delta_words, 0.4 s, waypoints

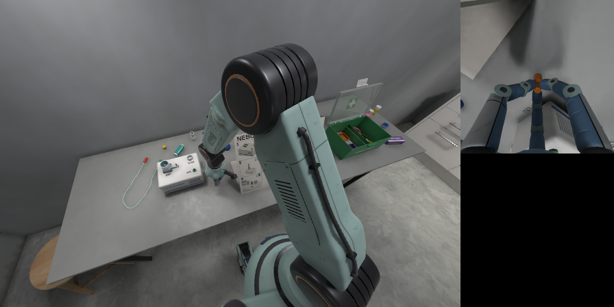R -61 686 321, 1 100 0, -85 1 -52, 8, tips 0 -11 146, 11 6 146, -11 6 147. Base. Camera 730, 0 82 57, 100 0 0

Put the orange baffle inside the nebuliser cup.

R up 6 close 8t500505497i494496497m506496497
